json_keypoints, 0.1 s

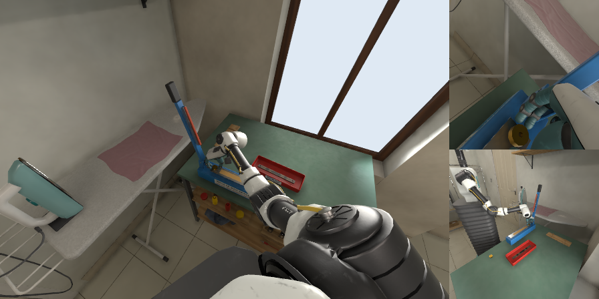R 543 -295 96, 0 -1 -100, 70 71 0, 32, tips 15 23 125, 24 70 126, 7 70 125, -10 41 65, -21 39 59. Base. Head -33 46. Camera 59 -48 793, 58 -37 -72, -54 -84 0
{"arm": {"points": [542.5, -294.3, 215.9, 524.4, -313.4, 96.0, 560.8, -276.5, 95.8], "thumb": [15.4, 23.1, 124.6], "index": [24.2, 69.9, 125.6], "middle": [6.6, 69.9, 125.3], "ring": [-10.2, 40.7, 65.1], "little": [-21.2, 38.9, 58.9]}, "base": [0.0, 0.0, 0.000], "head": [-0.569, 0.808]}

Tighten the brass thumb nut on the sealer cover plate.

{"arm": {"points": [542.9, -294.8, 215.8, 532.3, -319.0, 95.9, 551.9, -270.8, 95.8], "thumb": [15.5, 23.2, 124.6], "index": [24.3, 70.8, 125.7], "middle": [6.6, 70.6, 125.2], "ring": [-10.2, 40.7, 65.3], "little": [-20.7, 39.0, 59.2]}, "base": [-0.2, 0.0, 0.000]}
